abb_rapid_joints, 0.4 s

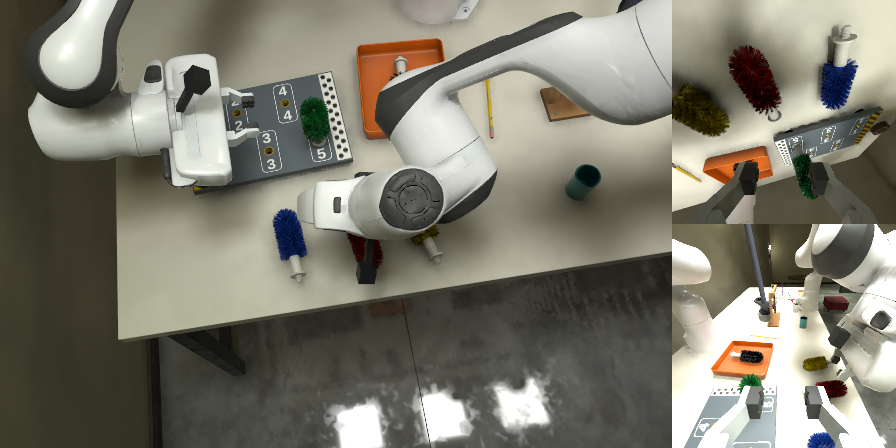R joints -32 54 39 73 22 123 51, 601 -288 272, -79 58 -20, 59 80 -2, 36. L joints 38 34 2 101 34 39 -124, 570 -105 148, -9 -40 -91, 69 -69 23, 44. Camera 826 150 1013, -23 -29 -93, -68 73 -6
T_ROB_R: MoveAbsJ [-32.2,54.0,39.2,72.5,22.0,122.5,51.2], vmax, fine, tool0;
T_ROB_R: g_MoveTo 35.9;
T_ROB_L: MoveAbsJ [37.5,33.7,2.1,101.5,33.8,38.9,-123.6], vmax, fine, tool0;
T_ROB_L: g_MoveTo 44.3;

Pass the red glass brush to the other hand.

T_ROB_R: MoveAbsJ [-32.2,54.0,39.2,72.5,22.0,122.5,51.3], vmax, fine, tool0;
T_ROB_L: MoveAbsJ [36.0,34.4,2.5,101.3,35.3,40.0,-123.7], vmax, fine, tool0;
T_ROB_L: g_MoveTo 66.3;
